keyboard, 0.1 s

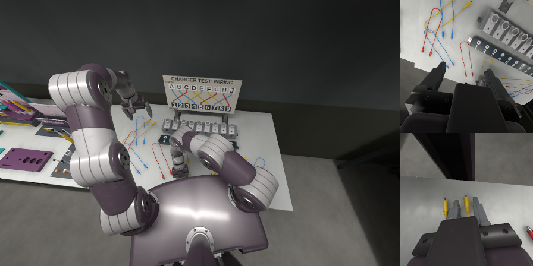R -103 889 171, 14 71 -69, -98 0 -20, 32. L -316 573 465, 0 100 0, 99 0 15, 94. Base. Camera 907, 0 85 53, 100 0 0

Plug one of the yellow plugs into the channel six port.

R> x32
